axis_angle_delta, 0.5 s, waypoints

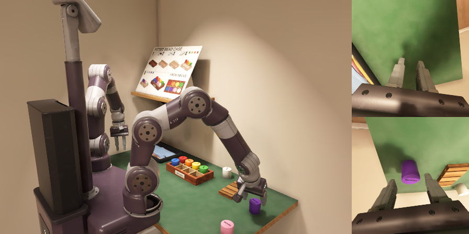R 456 -351 68, 50 14 -85, -26 97 1, 62. L 287 392 102, 3 -3 -100, -86 51 -4, 27. Base. Camera -343 -844 613, 62 75 -24, 77 -64 0

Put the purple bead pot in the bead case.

right position: 0.6 0.2 -2.1; rotation: 0.10 0.00 -0.99 0.4
left position: 0.0 0.0 0.0; rotation: 0.14 0.99 -0.05 0.1
base: 0.0 0.0 0.0
